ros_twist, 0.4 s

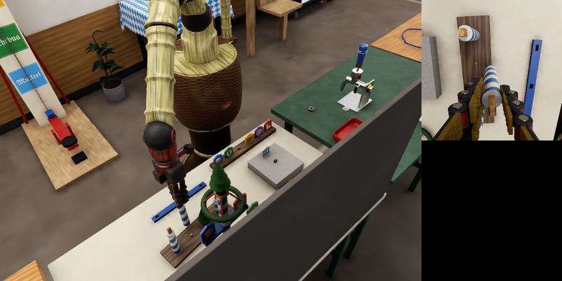R 570 -460 193, 0 1 -100, -98 -19 0, 24. Base. Camera 1168 -638 1012, -63 34 -69, 56 82 -10

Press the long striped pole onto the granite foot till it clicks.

twist: {linear: {x: -0.105, y: 0.191, z: 0.044}, angular: {x: -0.01, y: -0.02, z: -0.02}}
gripper: {position: 0.000}
cmd_vel: {linear: {x: 0.000, y: 0.000}, angular: {z: 0.000}}
